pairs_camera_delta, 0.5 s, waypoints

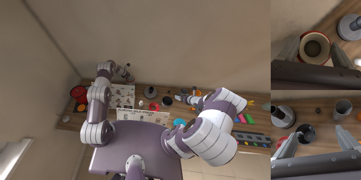R 407 57 789, -5 -12 99, 100 -6 4, 94. L -51 -144 971, 49 18 85, 52 72 -46, 77. Base. Camera 947, 0 -54 -84

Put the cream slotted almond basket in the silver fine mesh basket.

R: position x=-1 y=+0 z=+0 | L: position x=+0 y=+1 z=+1 rotation rx=-0.6 ry=-0.4 rz=+0.1 grip=-10
